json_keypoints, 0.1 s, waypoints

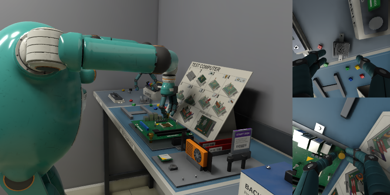R 524 16 893, 0 -1 -100, 87 49 0, 21, tips 0 -20 146, 12 19 147, -12 19 146. L 554 397 938, -1 1 -100, 94 -33 -1, 75, tips 0 47 145, 12 -46 146, -12 -46 147. Base. Camera 45 -966 1223, 35 91 -23, 94 -35 2
{"right": {"points": [524.1, 16.6, 1012.6, 505.9, 5.8, 892.7, 541.9, 25.9, 892.5], "thumb": [0.0, -19.5, 145.5], "index": [11.5, 18.9, 147.0], "middle": [-11.5, 18.7, 146.2]}, "left": {"points": [555.2, 395.5, 1058.2, 599.3, 380.7, 937.8, 509.4, 412.6, 938.7], "thumb": [0.0, 46.7, 145.5], "index": [11.5, -46.0, 146.5], "middle": [-11.5, -45.6, 147.0]}, "base": [0.0, 0.0, 0.000]}

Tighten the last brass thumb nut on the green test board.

{"right": {"points": [525.9, 16.1, 1012.1, 512.5, -0.7, 892.3, 538.7, 31.1, 892.0], "thumb": [0.0, -19.9, 145.3], "index": [11.5, 18.5, 146.8], "middle": [-11.5, 19.4, 146.2]}, "left": {"points": [555.2, 395.4, 1057.8, 599.2, 380.6, 937.4, 509.5, 412.4, 938.3], "thumb": [0.0, 46.5, 145.4], "index": [11.5, -45.4, 146.9], "middle": [-11.5, -45.5, 146.9]}, "base": [0.2, 0.5, 0.000]}
